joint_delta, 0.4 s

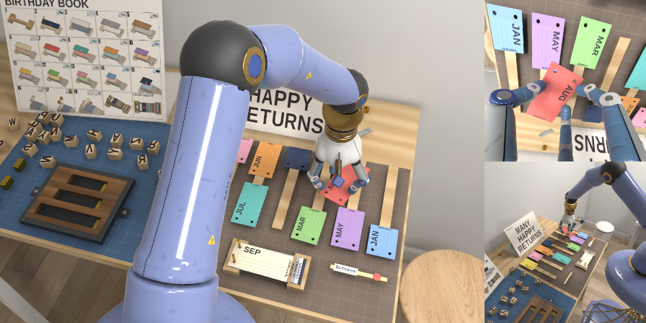R joints -3 48 -24 94 27 43 -103, 548 -123 78, 1 0 -100, 35 94 0, 48, tips 0 -42 146, 22 15 149, -23 15 149. Torso joints 580. Base. Camera -57 -171 896, 58 24 -78, 30 -95 -7

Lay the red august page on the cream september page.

R383445414658591448752485t500516496i495493498m504495498 T499 B500500500
